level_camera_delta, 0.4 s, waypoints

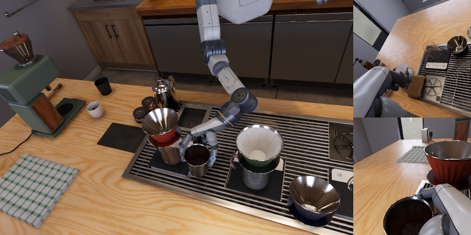R -59 593 415, -29 71 -64, -94 -10 32, 63, tips 15 8 125, 24 87 126, 6 87 125, -10 41 57, -22 40 52. L 297 284 699, 0 100 0, -38 0 92, 96, tips 15 12 123, 21 -106 124, 4 -106 125, -13 -107 122, -28 -104 102. Camera 702, -14 69 71, 98 20 0

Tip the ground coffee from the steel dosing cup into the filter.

R519449491515473517485t502514499i500494500m500492499r500500500l500501500 L500500500
